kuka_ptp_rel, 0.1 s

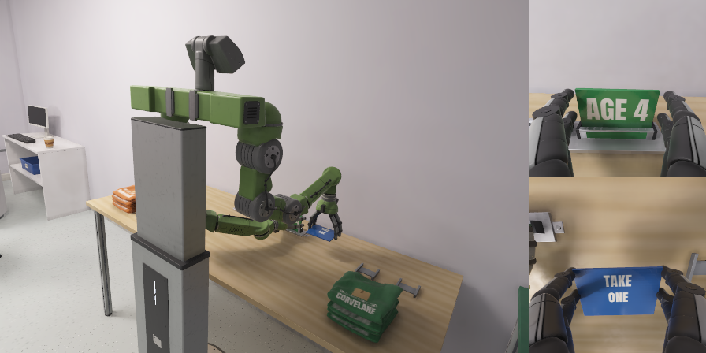R joints 6 -2 59 53 124 143 -152, 533 -244 108, 0 0 -100, 0 -100 0, 113, tips 19 -64 148, 18 65 148, -18 65 148, -18 -64 148. L joints -38 -4 16 67 72 44 1, 607 -18 72, 100 0 -9, 0 -100 0, 126, tips 19 73 147, 18 -71 148, -18 -71 148, -18 70 148. Torso joints 732. Base. Camera -680 -797 733, 77 57 -29, 61 -79 6

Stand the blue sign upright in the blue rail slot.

R: GRIP(98.3)
L: PTP_REL {A1 -0.53, A2 -0.99, A3 0.39, A4 0.85, A5 0.33, A6 0.58, A7 -0.65}
